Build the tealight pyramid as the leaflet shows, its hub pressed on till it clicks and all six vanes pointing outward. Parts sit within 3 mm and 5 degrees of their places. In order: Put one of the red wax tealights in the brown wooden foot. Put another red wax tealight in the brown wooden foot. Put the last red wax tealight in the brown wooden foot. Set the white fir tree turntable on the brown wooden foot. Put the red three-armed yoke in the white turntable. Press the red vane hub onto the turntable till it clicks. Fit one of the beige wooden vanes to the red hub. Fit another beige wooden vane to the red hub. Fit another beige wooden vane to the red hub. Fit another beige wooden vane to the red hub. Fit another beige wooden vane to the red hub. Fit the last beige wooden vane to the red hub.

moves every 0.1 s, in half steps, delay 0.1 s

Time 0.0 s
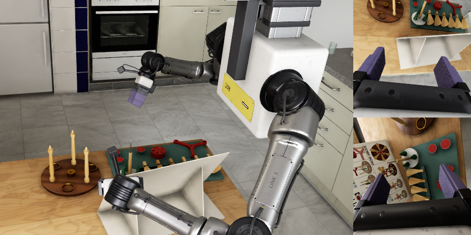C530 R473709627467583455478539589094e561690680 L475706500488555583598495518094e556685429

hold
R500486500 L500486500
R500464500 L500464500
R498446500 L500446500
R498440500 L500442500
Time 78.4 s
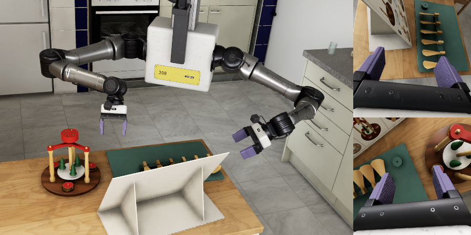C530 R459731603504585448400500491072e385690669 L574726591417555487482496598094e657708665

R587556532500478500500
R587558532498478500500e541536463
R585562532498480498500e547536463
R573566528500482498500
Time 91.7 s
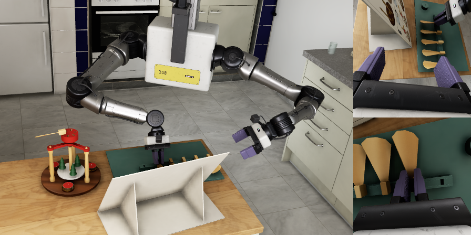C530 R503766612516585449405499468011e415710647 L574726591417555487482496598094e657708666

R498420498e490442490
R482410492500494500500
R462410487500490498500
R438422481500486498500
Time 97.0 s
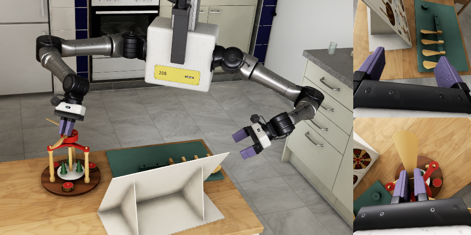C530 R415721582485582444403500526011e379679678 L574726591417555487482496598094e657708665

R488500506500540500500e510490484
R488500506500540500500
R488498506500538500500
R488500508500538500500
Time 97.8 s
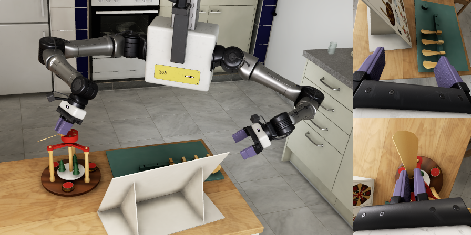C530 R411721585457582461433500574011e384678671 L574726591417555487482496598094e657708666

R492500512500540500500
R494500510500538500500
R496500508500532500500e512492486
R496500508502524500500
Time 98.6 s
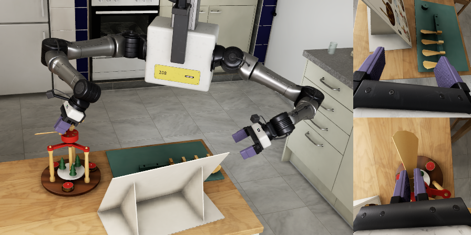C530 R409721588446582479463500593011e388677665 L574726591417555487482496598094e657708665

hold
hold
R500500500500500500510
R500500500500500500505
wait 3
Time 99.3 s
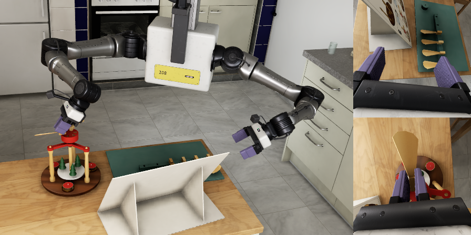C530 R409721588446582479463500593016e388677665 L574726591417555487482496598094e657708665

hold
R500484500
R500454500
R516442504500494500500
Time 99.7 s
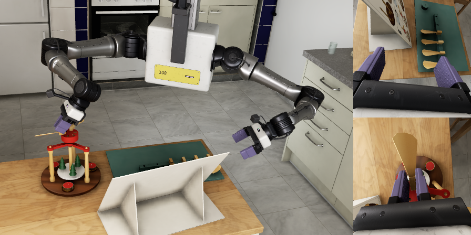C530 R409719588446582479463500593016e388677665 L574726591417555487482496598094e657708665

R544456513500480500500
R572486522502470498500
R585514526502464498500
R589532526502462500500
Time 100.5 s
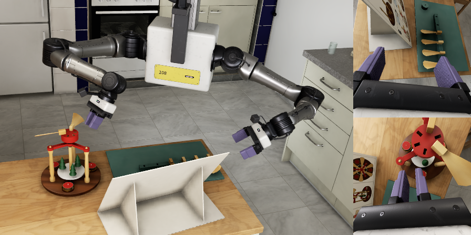C530 R439720597460583460427499569016e390676663 L574726591417555487482496598094e657708665

R593544530502462498500
R593544530502462498500
R593544528502460500500
R591542530500460500500e535516469
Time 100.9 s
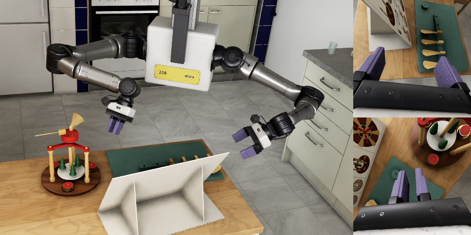C530 R458729604473583452411498546016e395680658 L574726591417555487482496598094e657708665

R593544530500462498500
R593542530502462498500
R593542530502462498500
R593544532502462498500
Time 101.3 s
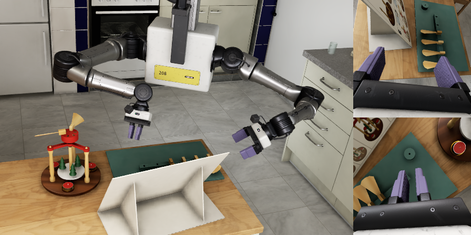C530 R478738610488584447402499519016e403685651 L574726591417555487482496598094e657708665

R591544532502460498500e551526469
R591544532502460500500e555524469
R593544532502462500500e561528469
R589546532502464498500e561530473
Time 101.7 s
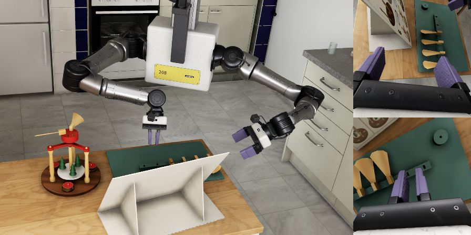C530 R498748617504585447400499490016e414691644 L574726591417555487482496598094e657708666

R583548530502466498500
R562544521500474498500
R532540513500486500500
R510526504500494500500
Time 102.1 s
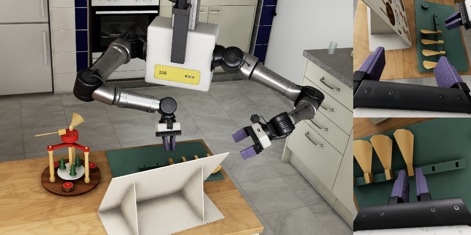C530 R513758622516585449405500469016e426698639 L574726591417555487482496598094e657708665

R500512500
hold
R500500500
hold
R502504492500500500510
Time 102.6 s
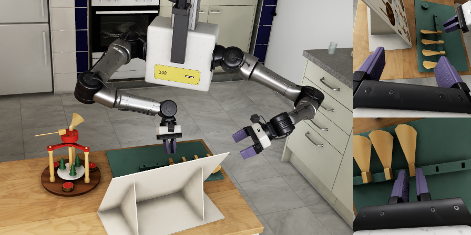C530 R514760622517585450405500468016e427700639 L574726591417555487482496598094e657708665

R509514476
R511522470
R509524476
R504524486
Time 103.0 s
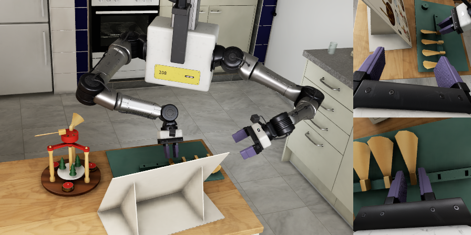C530 R515763618516585450405499468026e429702639 L574726591417555487482496598094e657708665

R502522494e506508500
R500514498
R500506500
hold
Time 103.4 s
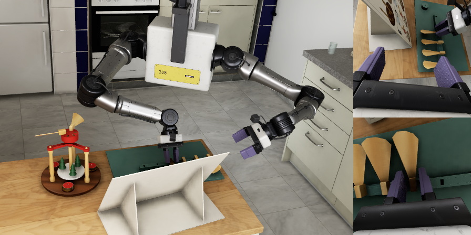C530 R516767616517585450405499468026e430704639 L574726591417555487482496598094e657708666

hold
hold
R500500500500500498480
hold
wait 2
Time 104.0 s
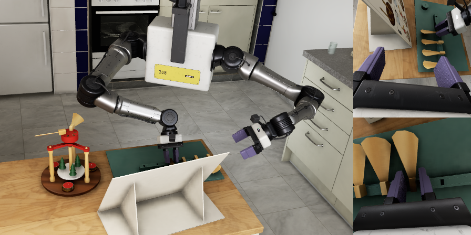C530 R516767616517585450405500468026e429704639 L574726591417555487482496598094e657708666

hold
hold
hold
hold
R500490500
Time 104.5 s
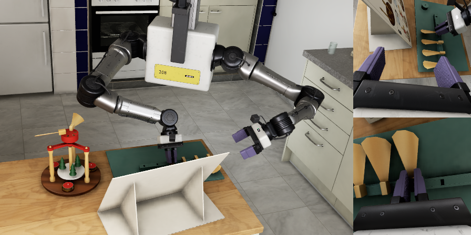C530 R516767616517585450405500468011e429704639 L574726591417555487482496598094e657708666

R500472500
R496446498
R486422494500498500500e480442498
R464416487500494502500e456432507
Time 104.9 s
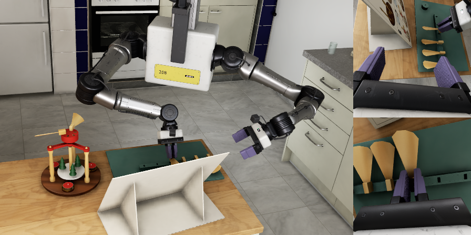C530 R515759616517585450405500468011e428701639 L574726591417555487482496598094e657708666

R436424479500488500500e429434525
R417438472500484500500e407440542 Le500502500
R407446468500482500500e403446552 Le500500500
R405448466498482498500e409454560
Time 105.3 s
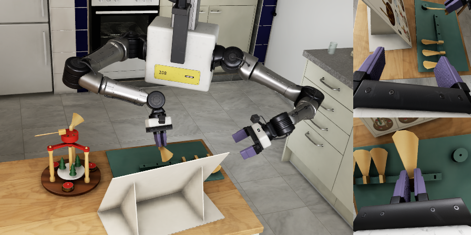C530 R501744612522585451409500459011e415687643 L574726591417555487482496598094e657708666

R403452466498482498500e413456566
R403454468498480500500
R405452466500480500500
R405452466500482500500
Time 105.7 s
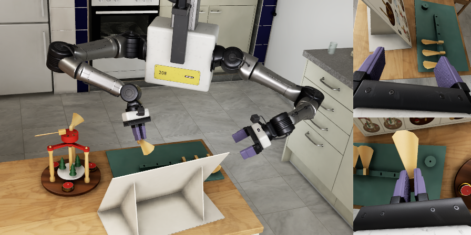C530 R481734605529584454415500447011e396678657 L574726591417555487482496598094e657708665

R403454466498482498500
R403454468498480498500e455482559
R403452468498480500500
R405452468498482500500
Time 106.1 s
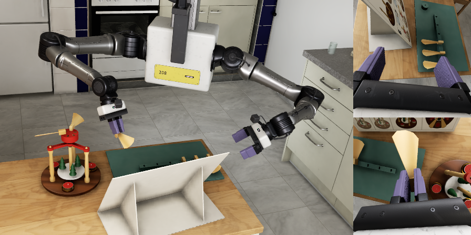C530 R460723598536583458423501436011e384673670 L574726591417555487482496598094e657708665

R405454468500482500500
R403456468500480500500
R403456466498480500500
R411468468498482500500
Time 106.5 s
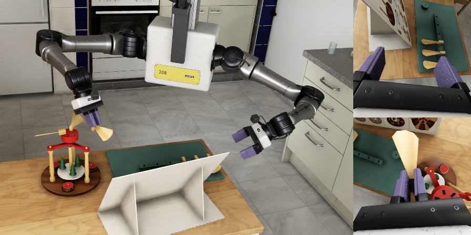C530 R439714591542583463433501426011e379673678 L574726591417555487482496598094e657708666

R427490474498484500500
R450512483500490500500
R478524494
R496524498
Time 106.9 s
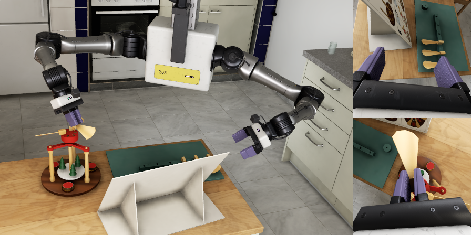C530 R426712586546582466440501420011e378676679 L574726591417555487482496598094e657708666

hold
hold
hold
R500504500498500500500
R500506500
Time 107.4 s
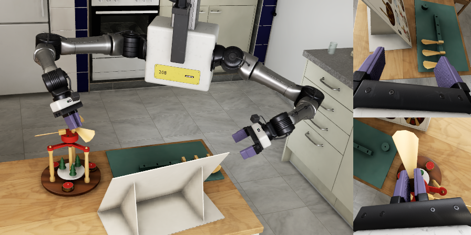C530 R426715586546582466440500420011e378677679 L574726591417555487482496598094e657708666

R500510500
R500512500
R500516500
R500516500
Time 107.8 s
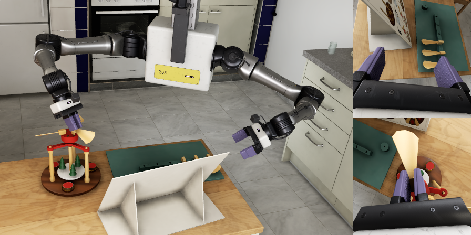C530 R426717586546582465440500420011e378678679 L574726591417555487482496598094e657708666

R500518498
R502518498
R502512500
hold
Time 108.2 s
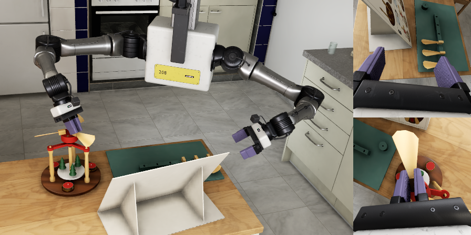C530 R426720586546582465440500420011e378680679 L574726591417555487482496598094e657708666

hold
hold
R500500500500498500510
R500500500500498500505e502494496
R500500500500500500500
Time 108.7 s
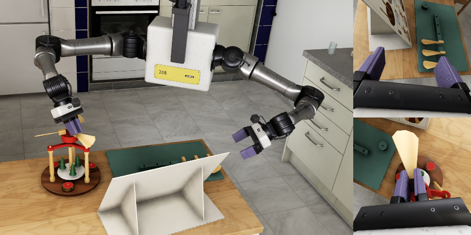C530 R426721586546582466440500420011e378680679 L574726591417555487482496598094e657708666

hold
R500500500
hold
R500484498
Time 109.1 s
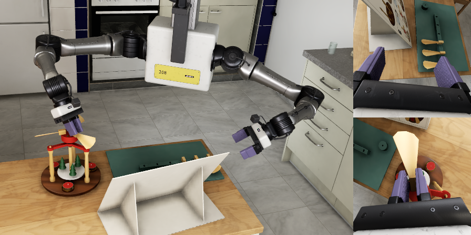C530 R426721586546582466440500420016e378679679 L574726591417555487482496598094e657708666

R500454500
R518444506500504500500
R550462519500508500500
R577494532502512500500
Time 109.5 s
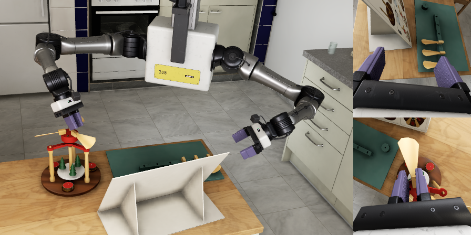C530 R427713586545582465439500420016e378676679 L574726591417555487482496598094e657708666

R591522538502516500500e506482494
R595540538500516502500
R595548538500516500500
R593550538502516500500
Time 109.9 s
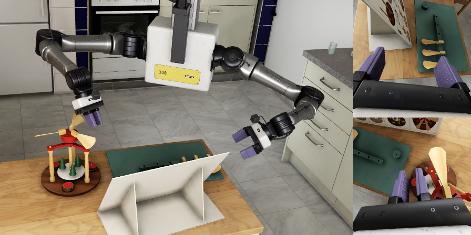C530 R445716593541583461432499427016e379673678 L574726591417555487482496598094e657708665

R593550538502516500500
R593548536502516500500
R593548538502516500500
R593548538502516500500e547516441
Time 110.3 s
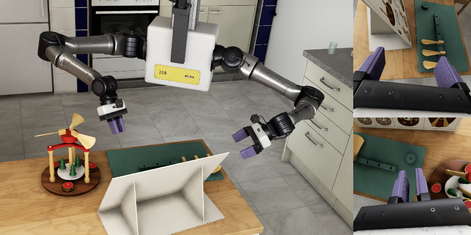C530 R465727601536583457424500435016e385673670 L574726591417555487482496598094e657708665

R593550538500518500500e553524437
R593548536500518500500e563532433
R593548538502516500500e571540434
R593550538502516500500e577548434
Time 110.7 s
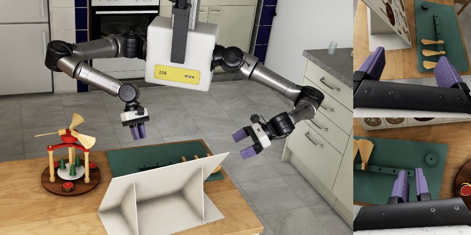C530 R485737609530584454416500445016e396678657 L574726591417555487482496598094e657708665

R593550538502516500500e585552438 Le500500500
R593548538500516500500e593554444
R593550538500516500500e599556450
R591548538502516500500e605556458
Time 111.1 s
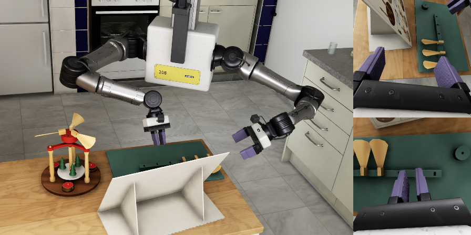C530 R505748617524584452410500455016e414689644 L574726591417555487482496598094e657708665

R591548538502516502500e609552464
R577540532500514502500
R556530523500510500500
R528516513
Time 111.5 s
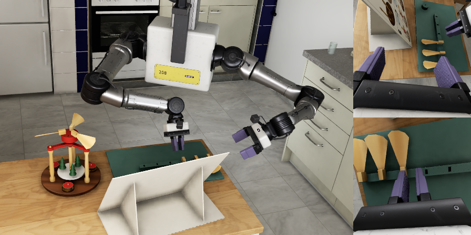C530 R523758625518585450406500466016e436700636 L574726591417555487482496598094e657708665

R510506506
R502502502500500500500
R500500500
hold
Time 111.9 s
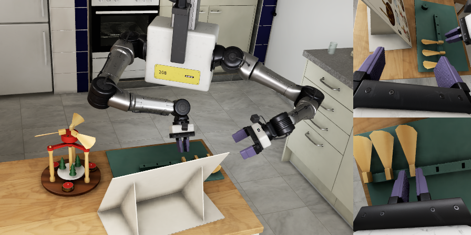C530 R527760627517585450405500468016e441703636 L574726591417555487482496598094e657708665

hold
hold
R500500498
hold
hold
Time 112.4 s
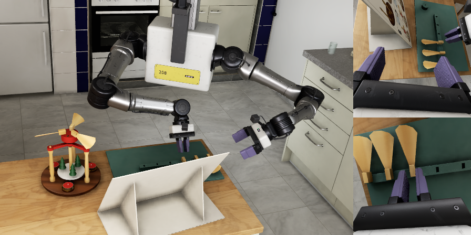C530 R527760626517585450405500468016e441703636 L574726591417555487482496598094e657708666

R498500500
hold
R500502498500500500510
R506508484
R511516472
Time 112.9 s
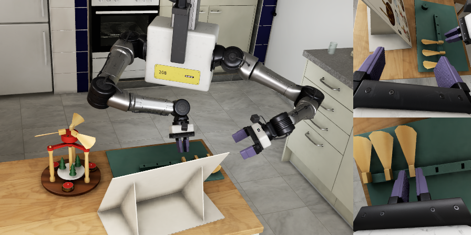C530 R527760626517585450405500468016e440703636 L574726591417555487482496598094e657708666

R511522472
R506526480
R502524490
R502518498
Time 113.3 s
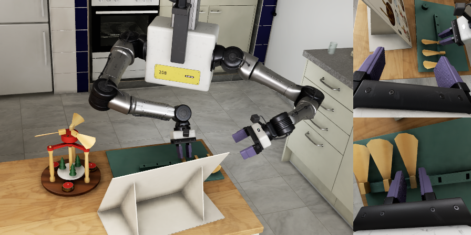C530 R529764621517585450405500468026e442705636 L574726591417555487482496598094e657708665

R500510500
hold
hold
hold
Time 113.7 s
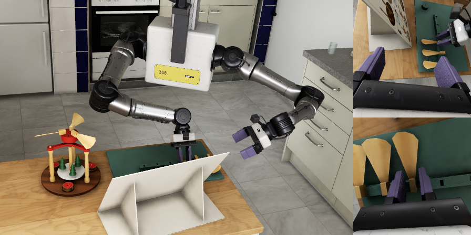C530 R529767621517585450405500468026e442707636 L574726591417555487482496598094e657708665

R500500500500500500480
hold
hold
hold
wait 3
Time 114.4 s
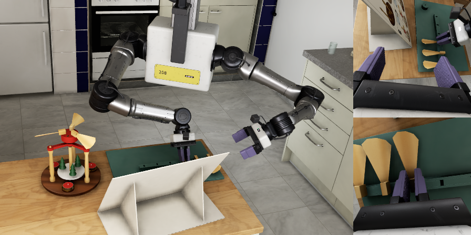C530 R529767621517585450405500468012e442707636 L574726591417555487482496598094e657708666

hold
R500498500
R500482500e502484496
R500460500e500466492
R500430500
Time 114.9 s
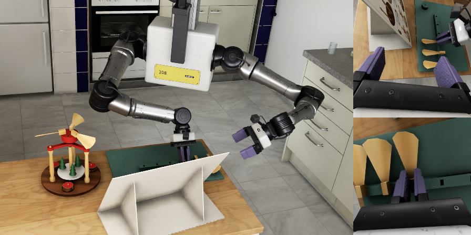C530 R529766621517585450405500468011e442706636 L574726591417555487482496598094e657708665

R494410498500502500500
R474404489500504500500
R448410481500506500500e446436507
R423424472500508500500e428438516
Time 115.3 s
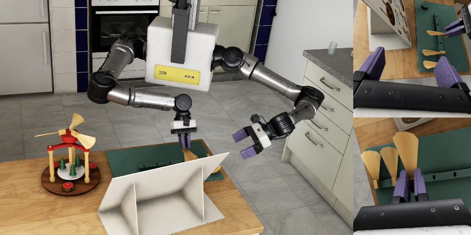C530 R527748620516585449405500469011e439695635 L574726591417555487482496598094e657708665

R411436468498510500500
R403448466498512500500
R401452464500512502500
R401456464500512502500
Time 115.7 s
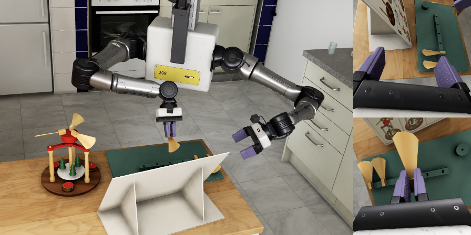C530 R509734614513584448403500476011e422684640 L574726591417555487482496598094e657708665

R401456464498510500500e421468548
R399454466498510500500e425468552
R399454464498512500500e429472554
R401454464498512500500e435480555
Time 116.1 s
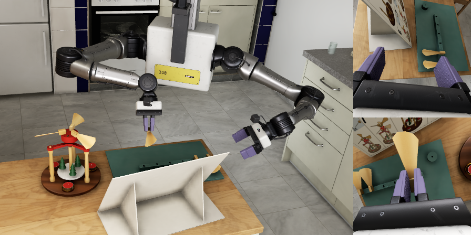C530 R488724606509584446401499483011e404678650 L574726591417555487482496598094e657708666

R401456464498512500500e441482555
R399456464498512500500e447482555
R399456466500512500500e453484553
R399454466500512500500e459488549
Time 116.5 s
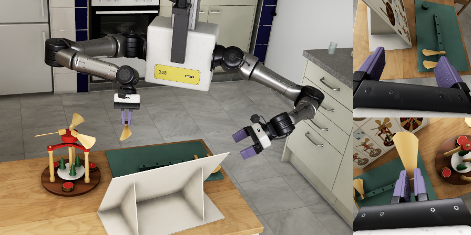C530 R466715598504583445400500492011e392674662 L574726591417555487482496598094e657708666

R401454464498512500500e465488545
R401454464498512502500e471490539
R399456466498512502500e475488537
R399458464498512500500
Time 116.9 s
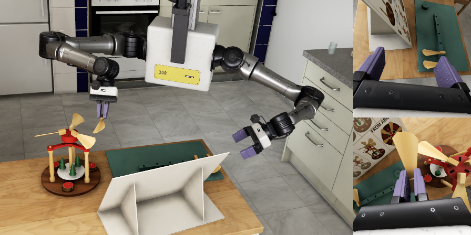C530 R445705591499583444400500500011e384671671 L574726591417555487482496598094e657708666

R399466464498510500500
R403492466498510500500
R415524472498510500500
R448558483
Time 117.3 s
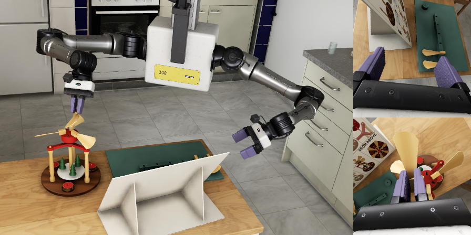C530 R424699584495582443400500508011e380671677 L574726591417555487482496598094e657708665

R482574494
R500566500
R502542500e500510498
R500520500
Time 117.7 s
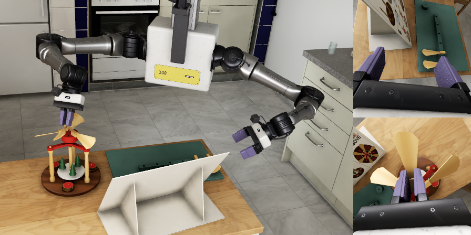C530 R417712581494582443401500511011e379677679 L574726591417555487482496598094e657708665

hold
hold
hold
hold
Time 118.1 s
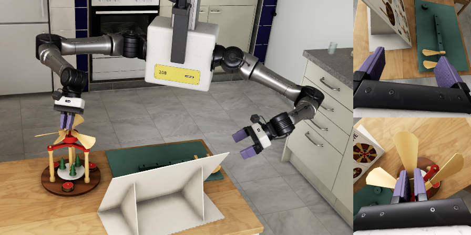C530 R417714581494582443401500511011e379678679 L574726591417555487482496598094e657708665

R500504500500502500500
R500508502502504500500
R500510502
R500512500
R500514500
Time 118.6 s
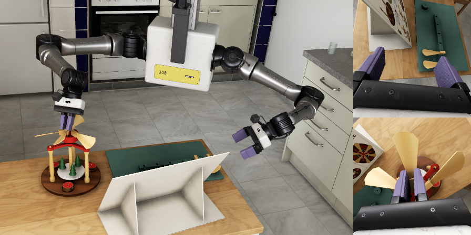C530 R417716582493582444401500512011e379678678 L574726591417555487482496598094e657708665

R500516500
R498518500
R498518500500498500500
R502512500500492500500
